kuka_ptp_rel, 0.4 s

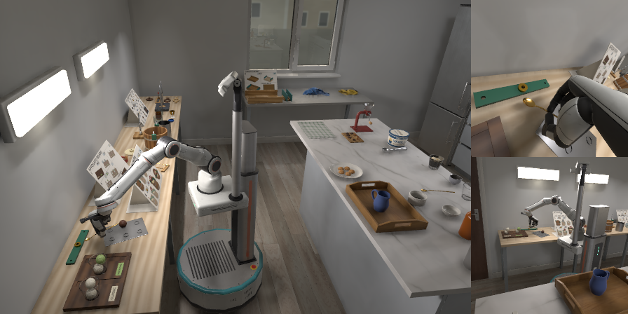R joints -28 48 71 -61 82 89, 720 213 64, 0 4 -100, 38 -92 -4, 0, tips 24 56 154, 26 77 156, 9 63 91, -14 60 82, -31 58 74. Torso joints 472. Base. Camera 484 1684 1242, -29 -83 -47, -95 32 1

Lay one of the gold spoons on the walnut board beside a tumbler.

PTP_REL {A1 -2.26, A2 1.20, A3 -3.14, A4 3.01, A5 8.27, A6 6.68}
SET_index({index_x 0.6, index_y -1.2, index_z 0.2})
